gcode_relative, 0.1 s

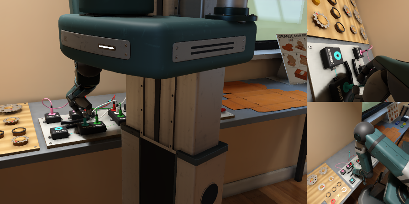R -61 -354 65, -34 -4 -94, 11 -99 0, 5, tips 18 33 106, 18 62 108, 6 43 74. Base. Camera 421 499 426, -65 -70 -31, -74 67 2

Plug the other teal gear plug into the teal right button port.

G91 G1 X2.0 Y-0.1 Z5.6 A0.0 B0.0 C0.2 S4.8
